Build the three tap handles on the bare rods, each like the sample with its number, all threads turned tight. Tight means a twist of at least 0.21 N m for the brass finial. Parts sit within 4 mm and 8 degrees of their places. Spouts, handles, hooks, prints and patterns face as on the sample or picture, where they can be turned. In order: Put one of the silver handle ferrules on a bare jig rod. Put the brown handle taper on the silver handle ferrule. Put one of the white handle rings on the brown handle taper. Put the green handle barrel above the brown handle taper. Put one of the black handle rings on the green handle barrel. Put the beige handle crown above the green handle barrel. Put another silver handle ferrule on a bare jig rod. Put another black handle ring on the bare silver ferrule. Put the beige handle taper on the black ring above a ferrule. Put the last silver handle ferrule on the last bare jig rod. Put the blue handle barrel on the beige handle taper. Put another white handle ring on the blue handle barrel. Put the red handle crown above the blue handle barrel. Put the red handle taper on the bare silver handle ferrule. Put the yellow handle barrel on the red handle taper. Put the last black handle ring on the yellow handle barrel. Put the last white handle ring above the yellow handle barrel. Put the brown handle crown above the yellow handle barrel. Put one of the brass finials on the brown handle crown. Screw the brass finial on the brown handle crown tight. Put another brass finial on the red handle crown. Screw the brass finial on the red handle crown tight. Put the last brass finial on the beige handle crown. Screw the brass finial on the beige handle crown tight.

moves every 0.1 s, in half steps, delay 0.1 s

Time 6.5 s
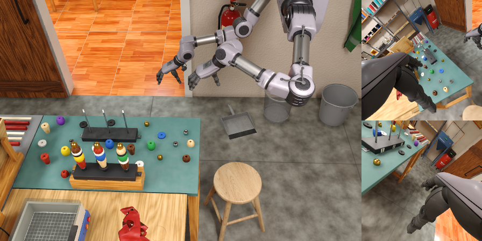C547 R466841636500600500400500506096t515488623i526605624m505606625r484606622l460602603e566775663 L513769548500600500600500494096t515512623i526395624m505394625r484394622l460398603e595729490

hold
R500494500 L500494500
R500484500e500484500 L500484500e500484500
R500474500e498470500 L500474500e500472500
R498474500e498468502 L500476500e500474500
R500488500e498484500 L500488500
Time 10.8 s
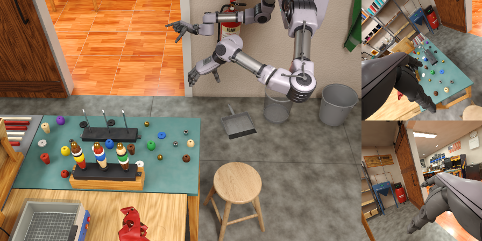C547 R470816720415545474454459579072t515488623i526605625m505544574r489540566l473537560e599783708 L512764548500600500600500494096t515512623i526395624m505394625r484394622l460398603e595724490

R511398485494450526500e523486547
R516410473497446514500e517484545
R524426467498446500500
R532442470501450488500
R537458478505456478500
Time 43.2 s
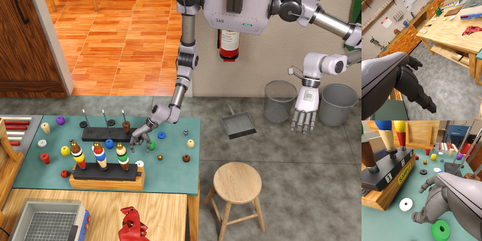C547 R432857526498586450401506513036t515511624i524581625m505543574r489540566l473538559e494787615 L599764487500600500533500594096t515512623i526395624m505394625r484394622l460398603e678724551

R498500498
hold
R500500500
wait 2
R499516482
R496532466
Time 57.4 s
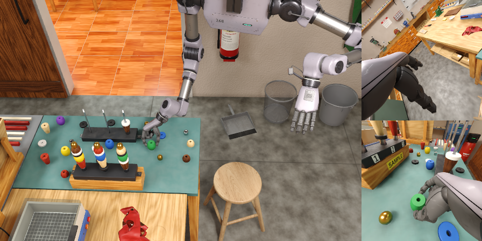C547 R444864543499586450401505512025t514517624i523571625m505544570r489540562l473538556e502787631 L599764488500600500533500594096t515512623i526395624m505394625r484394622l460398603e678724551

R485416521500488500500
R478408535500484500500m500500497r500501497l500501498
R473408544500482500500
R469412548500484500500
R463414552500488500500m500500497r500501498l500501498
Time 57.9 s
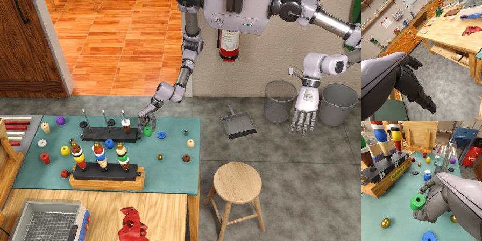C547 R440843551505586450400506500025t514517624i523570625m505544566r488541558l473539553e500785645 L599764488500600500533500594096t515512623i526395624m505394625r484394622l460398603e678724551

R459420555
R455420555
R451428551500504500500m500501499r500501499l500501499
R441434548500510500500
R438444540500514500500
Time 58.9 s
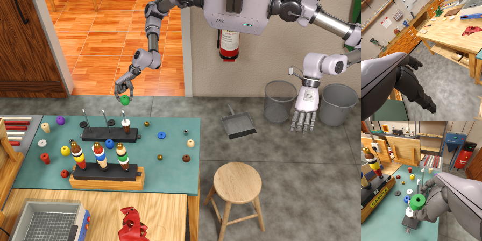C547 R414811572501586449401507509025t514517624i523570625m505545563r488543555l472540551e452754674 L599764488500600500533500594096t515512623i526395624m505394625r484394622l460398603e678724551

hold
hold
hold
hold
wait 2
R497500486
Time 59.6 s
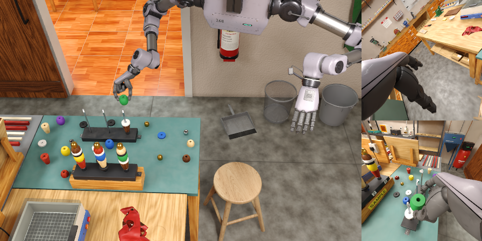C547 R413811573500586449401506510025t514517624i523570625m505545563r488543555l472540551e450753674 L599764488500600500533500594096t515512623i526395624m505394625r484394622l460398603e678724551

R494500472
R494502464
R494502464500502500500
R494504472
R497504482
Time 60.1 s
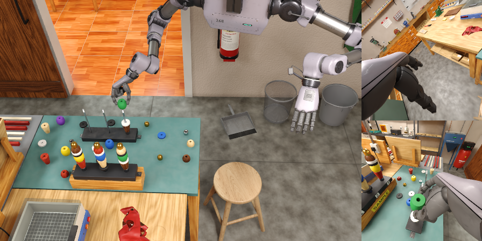C547 R412811565500586449401507511025t514517624i523570625m505545563r488543555l472540551e456763667 L599764487500600500533500594096t515512623i526395624m505394625r484394622l460398603e678724551

R498504492
R500506496
R500510500
R500514500
R500526500
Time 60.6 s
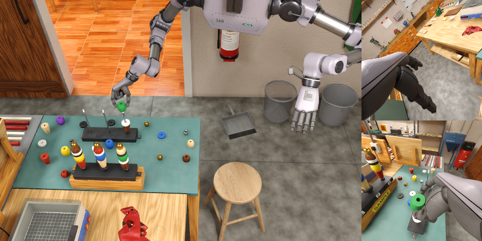C547 R411813563500586450401506511025t514517624i523570625m505545563r488543555l472540551e459767664 L599764488500600500533500594096t515512623i526395624m505394625r484394622l460398603e678724551

R500542500
R500558500
R500566500
R500566500t504516498
R500558500
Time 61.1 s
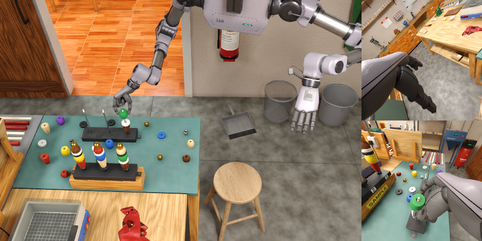C547 R411827563500586450401507511025t514517624i523570625m505545563r488543555l472540551e467773660 L599764488500600500533500594096t515512623i526395624m505394625r484394622l460398603e678724551

R500544500
R500526500
hold
R500502500
hold
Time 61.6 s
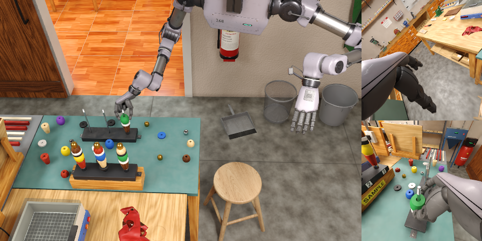C547 R411835563500586449401506511025t516517625i523570625m505545563r488543555l472540551e472777657 L599764488500600500533500594096t515512623i526395624m505394625r484394622l460398603e678724551

hold
R503494518t501508499i499493499
R504490538t500499500i500499500
R499494554500502500500i500500499
R493502558500504500500t499497500i500502500
R478520559500510500500t499495500i501508500m500499505r500498504l500498504
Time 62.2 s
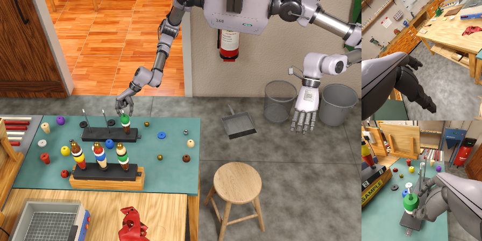C547 R412834570500586449401506512024t516518625i522569625m505545563r488543555l472540551e470772664 L599764488500600500533500594096t515512623i526395624m505394625r484394622l460398603e678724551

R462540562500516500500t499494500i501510501m500499506r500497506l501497505
R454552561500520500500i501509500m500500506r500497507l501498506
R453556555500524500500m500500506r500499506l500499505
R451558549500528502500t500499500m500500506r500500505
R452558543500526502500l500500502
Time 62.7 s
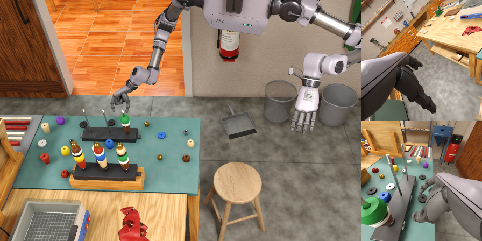C547 R402845586492586450404507527036t515511625i524581626m505544570r489540563l473538557e466768668 L599764488500600500533500594096t515512623i526395624m505394625r484394622l460398603e678724551

R458552537500522500500l500500501
R466542530502518500500l500500501
R475526520502512500500
R487516511500506500500
R494508506
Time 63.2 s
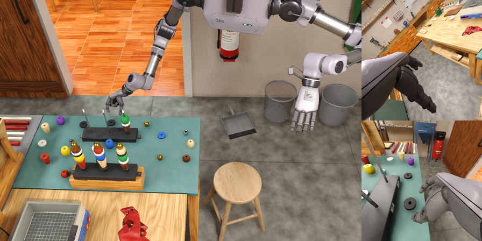C547 R391857595483586453410506544037t515511625i524581625m505544574r489540566l473538559e466773661 L599764488500600500533500594096t515512623i526395624m505394625r484394622l460398603e678724551

hold
R500500500
hold
hold
R491516485
R480532469502502502500
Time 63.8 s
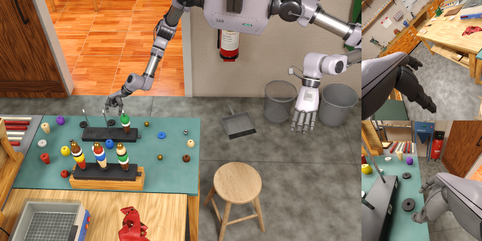C547 R390859596482586453411506545037t515511625i524581625m505544574r489540566l473538559e466773660 L599764488500600500533500594096t515512623i526395624m505394625r484394622l460398603e678724551

R480540463
R484542471
R491534485
R496524492
R498514498
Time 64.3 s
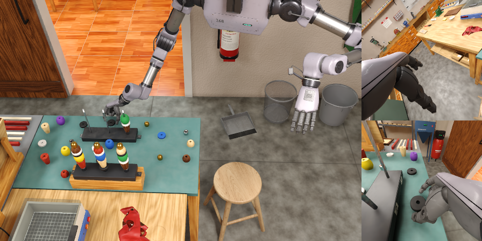C547 R386868589481586453411505545037t515511625i524581625m505544574r489540566l473538559e466779644 L599764487500600500533500594096t515512623i526395624m505394625r484394622l460398603e678724551

hold
hold
Rt499501500
hold
Rt499502500
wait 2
Rt499503500i500497500
Rt499504500i499495500
hold
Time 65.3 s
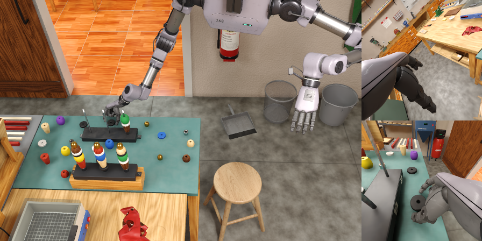C547 R385869588482586453411506545037t516511624i524581625m505544574r489540566l473538559e466779643 L599764488500600500533500594096t515512623i526395624m505394625r484394622l460398603e678724551

Ri500495500
Ri500495500
hold
Rt500505500i500496500
Ri500496500
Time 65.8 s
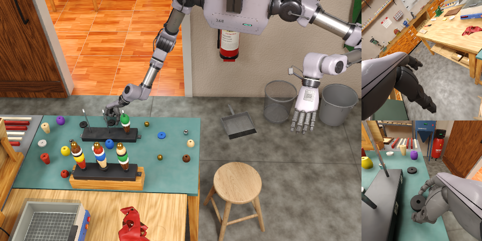C547 R385869588482586453411506545033t515511624i523573625m505544574r489540566l473538559e466779643 L599764488500600500533500594096t515512623i526395624m505394625r484394622l460398603e678724551

Ri500496500
Rt500506500i500496500
Rt499506500i499495500
hold
Rt499502500i500499500
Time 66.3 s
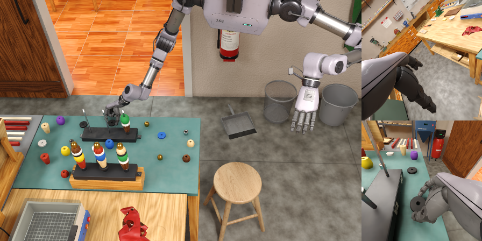C547 R385869588482586453411506545029t516512625i522569626m505544574r489540566l473538559e466779643 L599764488500600500533500594096t515512623i526395624m505394625r484394622l460398603e678724551

Rt500508499i500495498m500500499l500500499
Rt500513498i499490497m500500497r500500497l500500497
Rt500517498i499487496
R500490502m500500497r500500497
R500468502t500517498i499488497m500500497r500500497l500500498
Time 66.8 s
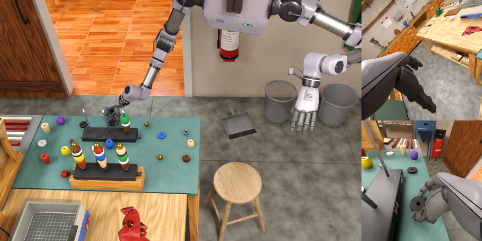C547 R386869588482586453411506545026t515514624i522567625m505544571r489540563l473538557e466779642 L599764487500600500533500594096t515512623i526395624m505394625r484394622l460398603e678724551

R506442502500498500500t502514498i499489497m500500497l500500498
R518420503500496500500t503509499i500493498m500500497r500500497l500500498
R534412502500494500500t503507500i499493499m500500497r500501497l500500498
R546414497t502509499i499491498m500500497l500501498
R554418493t502510499i499489497m500500497r500501498l500501498
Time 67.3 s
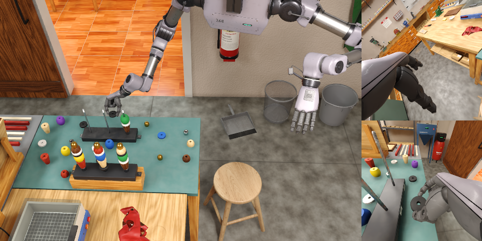C547 R391851589483587453410505543027t515514624i522568626m505544567r488541559l473538554e465773658 L599764488500600500533500594096t515512623i526395624m505394625r484394622l460398603e678724551

R559418486500498500500t501512499i499488497m500500497r500501498l500501498
R559424478t502514498i499487496m500501498
R558424468t502516498i499486496m500501498r500501498l500501499
R556428459500502498500r500501499l500501499
R549434451
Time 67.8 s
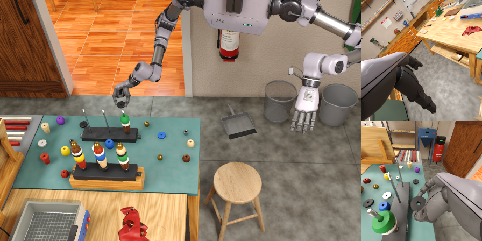C547 R407829584483587453410505542026t515515624i522567625m505545563r488542556l472539552e467768669 L599764488500600500533500594096t515512623i526395624m505394625r484394622l460398603e678724551

R543442447498502500500l500501499
R535452454498502500500
R524466465500502500500
R515478477t502510499i499490498
R509488487t502507500i499494499
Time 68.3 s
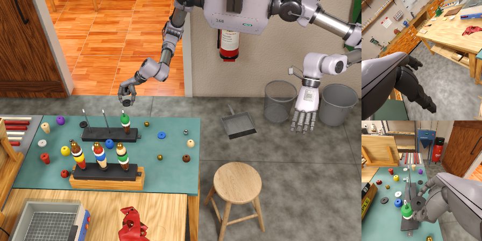C547 R416816572482587453411506544026t515515624i522567625m505545563r488543556l472540551e476776661 L599764487500600500533500594096t515512623i526395624m505394625r484394622l460398603e678724551

Rm500500501r500500501l500500501
Ri499493498m500500502
Rr500500502l500499502
hold
hold
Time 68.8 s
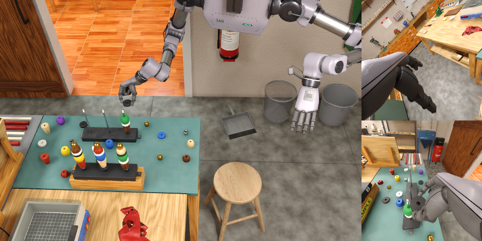C547 R417815571482587453411506544027t516514625i522568626m505545564r488543558l472540552e477777659 L599764488500600500533500594096t515512623i526395624m505394625r484394622l460398603e678724551

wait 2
R491500488
R483502477
R476500469
R478502471
R483502477498500500500
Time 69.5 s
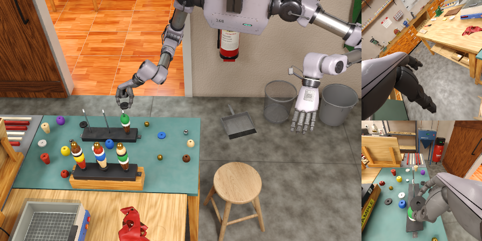C547 R413815566482586453411506544027t516514625i522568626m505545565r488543558l472539553e475779654 L599764488500600500533500594096t515512623i526395624m505394625r484394622l460398603e678724551

R489504487
R494506494
R498506498
R500508500
R500514500
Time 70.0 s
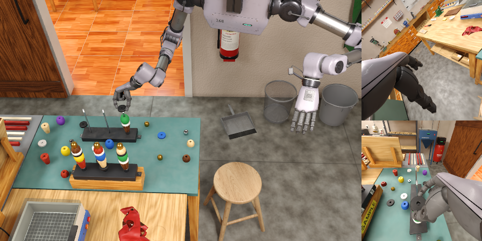C547 R411817563482586452411506544027t516514625i522568626m505545565r488543558l472539553e474780651 L599764488500600500533500594096t515512623i526395624m505394625r484394622l460398603e678724551

R500526500
R500536500
R500542500
R502542500
R500534500
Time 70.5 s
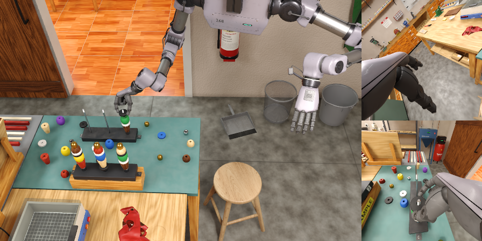C547 R411825563482586452411506544027t516514625i522567625m505545565r488543558l472539553e477781649 L599764488500600500533500594096t515512623i526395624m505394625r484394622l460398603e678724551

R500520500
R500510500
hold
Rt501509499r500499500
Rt501510498i499492498r500500499l500500499
R502500504t501508499i500493499
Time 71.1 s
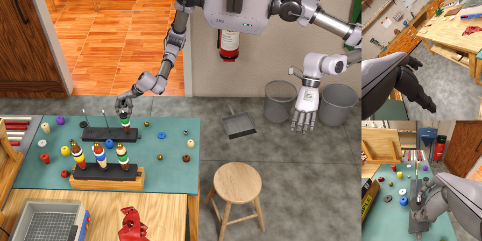C547 R411829563482586452411506544027t516514625i522567625m505545565r488542558l472539553e479782648 L599764488500600500533500594096t515512623i526395624m505394625r484394622l460398603e678724551

R511494521t500503500i500498500l500501500
R524488541500498498500t500499501i500500499r500500501l500500501
R539490552502484498500i500500499r500500501
R547496545500470500500t499497500i500503500m500500501r500500502l500499501
R548502533500460500500t499496500i501510501m500499505r500498504l500499503
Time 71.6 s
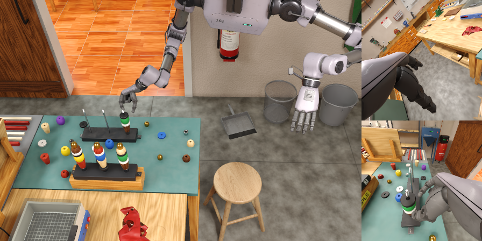C547 R417827572487587452407507537028t516514625i522568625m505545565r488543558l472539553e480778658 L599764488500600500533500594096t515512623i526395624m505394625r484394622l460398603e678724551

R550506525500456500500t499493499i501513500m500500506r500498506l500499504
R549510515500454500500t500495499i501511500m500500506r500498506l500499505
R551514507498454500500t500498499m500499505l500499504
R556518499498454500500t500501500r500500502
R562522490500456500500t500503500m500499502r500500501
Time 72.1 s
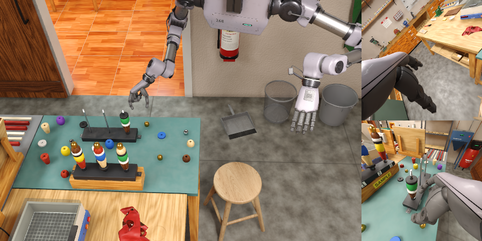C547 R432830576507586450400506496039t515508624i524581625m505544573r489540565l473538559e482769675 L599764488500600500533500594096t515512623i526395624m505394625r484394622l460398603e678724551

R567528478500456500500t500503500m500500501
R572532468500454498500
R572534462500456498500
R576538457500456500500
R573538456500456500500
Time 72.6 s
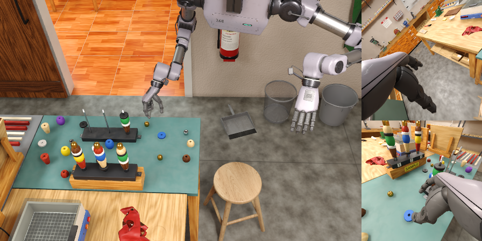C547 R452838569526587457410506456036t515511624i524581625m505543574r489540566l473538559e494772673 L599764488500600500533500594096t515512623i526395624m505394625r484394622l460398603e678724551

R571538454500454498500
R569540454500454498500
R569540454500454498500
R565540456500454498500
R564540456500456500500
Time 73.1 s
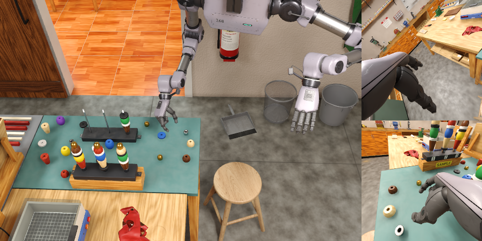C547 R472849558542586472436506423036t515511624i524581625m505543574r489540566l473538559e503779660 L599764488500600500533500594096t515512623i526395624m505394625r484394622l460398603e678724551

R556534461500462500500
R546528467500468498500
R531520478500476498500
R519512487500484500500
R508506496
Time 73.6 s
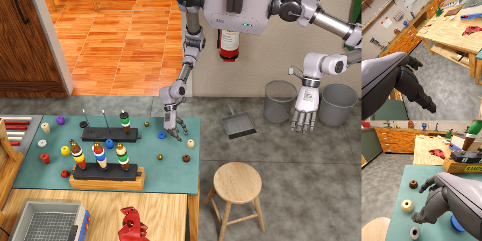C547 R484857550548586485462505408036t515511624i524581625m505543574r489540566l473538559e504784647 L599764487500600500533500594096t515512623i526395624m505394625r484394622l460398603e678724551

R502502498
hold
hold
hold
R516516495502500498500t500502500i500498500
R531532490i500497500
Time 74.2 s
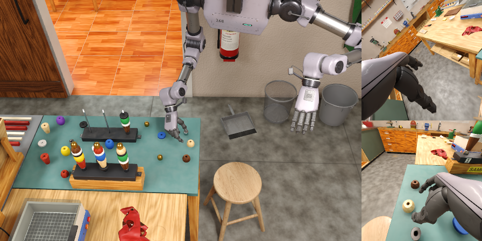C547 R485858549548586486463505407036t515511624i524581625m505543574r489540566l473538559e504784646 L599764488500600500533500594096t515512623i526395624m505394625r484394622l460398603e678724551

R537540486t500507500i499492500m500500498r500500499l500500499
R529540488t500501500i500499500m500500501r500500501l500500501
R518534493t500503500i500497500m500500501r500500501l500500501
R508524498t499498500i500503500m500500501r500500501l500500501
R502512500t500499500
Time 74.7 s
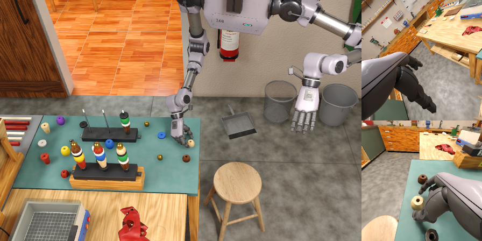C547 R493868547549586486463506407030t515515624i523577625m505543574r489540566l473538560e509785639 L599764488500600500533500594096t515512623i526395624m505394625r484394622l460398603e678724551

hold
hold
R500500500
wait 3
Rt500504500i500497500
Rt500505500i500495500
Rt500505500
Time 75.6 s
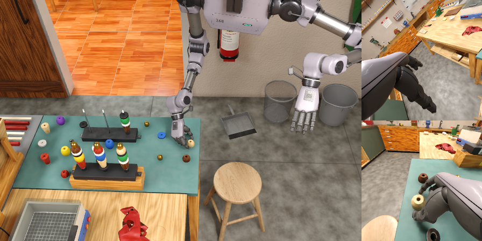C547 R493869547549586486463506407030t515515624i523577626m505543574r489540566l473538560e509786639 L599764488500600500533500594096t515512623i526395624m505394625r484394622l460398603e678724551

Rt500504500i500495500
Rt500504500i500495500
Ri500495500
Rt500504500i500498500
Ri500496499r500500499l500500499
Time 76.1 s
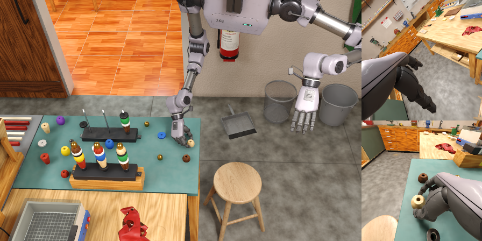C547 R493869547549586486463506407022t515520624i523571626m505543574r489540566l473538560e509786639 L599764488500600500533500594096t515512623i526395624m505394625r484394622l460398603e678724551

Rt500509498i499491498m500500497r500500497l500500497
Rt501513497i499486496
R498488500t501513497m500500497r500500497
R498466500t502514497i499485496m500500497r500500497l500500498
R488442501500498500500i499486497m500500497l500500498
R470424502m500500497r500500497l500500498
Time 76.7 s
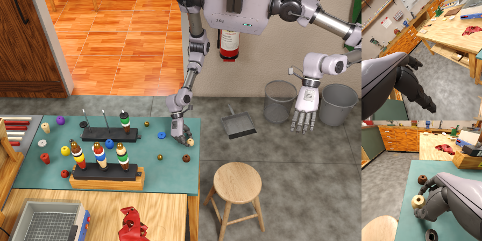C547 R493865547549586486463506407020t514522624i523570625m505544571r489540562l473538557e510785640 L599764488500600500533500594096t515512623i526395624m505394625r484394622l460398603e678724551

R450412503500498500500m500500497r500500497l500500498
R444412503
R440412502500498500500t503514497m500500497r500501497l500501498
R436414504502496500500
R432418506502494498500m500500497l500501498
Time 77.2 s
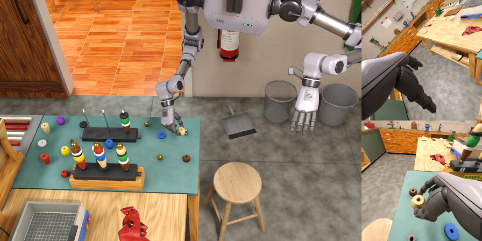C547 R480843547549586487464506407020t514522624i523570626m505544566r488540558l473538554e500784648 L599764488500600500533500594096t515512623i526395624m505394625r484394622l460398603e678724551

R426420506500492498500m500501498r500501499
R420426507500488500500
R416434507500482500500m500501499r500501499l500501499
R412442509500478498500
R405448514500474498500
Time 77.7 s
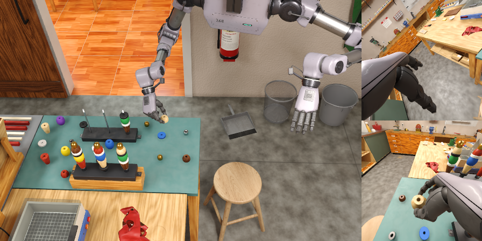C547 R460822549550586493474507404020t514522624i523570626m505545563r488542556l473539552e465775655 L599764488500600500533500594096t515512623i526395624m505394625r484394622l460398603e678724551

R403458514500472500500
R399466514500468500500
R397474514500468500500
R395480516500466500500
R397490514500468498500
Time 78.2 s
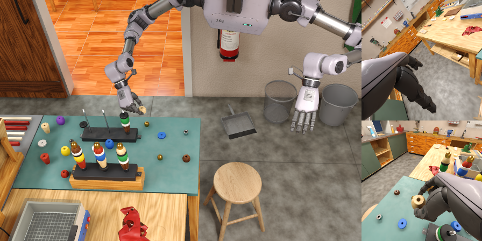C547 R433811554550586507501507400021t514522624i523570626m505545563r488542556l472540551e432751650 L599764488500600500533500594096t515512623i526395624m505394625r484394622l460398603e678724551

R397502514500468498500
R409512511500472500500
R422518511500478500500
R442520507502484500500t504514497r500501500l500501500
R466516504502490502500
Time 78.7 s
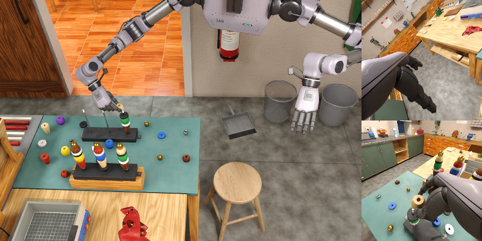C547 R407812558547586519527506404021t514522624i523570626m505545563r488542556l472540551e429754629 L599764488500600500533500594096t515512623i526395624m505394625r484394622l460398603e678724551

R484512501502494502500
hold
hold
hold
hold
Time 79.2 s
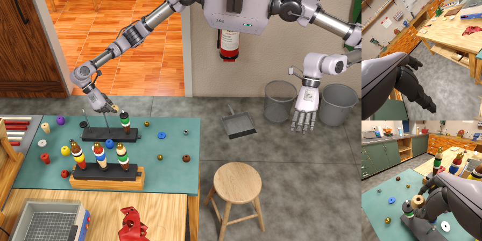C547 R402814558546586522532507406021t516522624i523570626m505545563r488543556l472541551e429754621 L599764488500600500533500594096t515512623i526395624m505394625r484394622l460398603e678724551

R500500500
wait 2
R512500503
R525502509
R533504512
R535504510
